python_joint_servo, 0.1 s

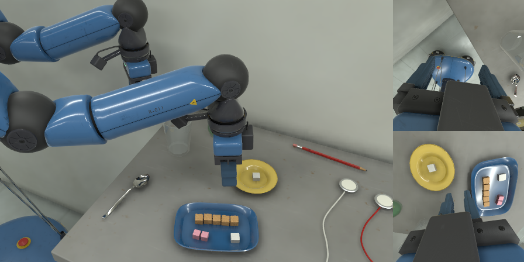R joints 10 34 71 0 -100 13, 642 -316 70, 9 -1 -100, -39 -92 -2, 25. L joints -27 27 85 0 -112 27, 532 -14 79, 0 0 -100, 0 -100 0, 94. Torso joints 659. Camera 408 -773 589, 26 73 -63, 94 -34 0
right.servo_j([0.177, 0.601, 1.237, 0.001, -1.751, 0.224])
right.gripper.move(0.025)
left.servo_j([-0.470, 0.475, 1.484, 0.001, -1.959, 0.470])
left.gripper.move(0.094)
torso.move(0.659)

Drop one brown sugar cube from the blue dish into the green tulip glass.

right.servo_j([0.234, 0.508, 1.401, 0.003, -1.876, 0.169])
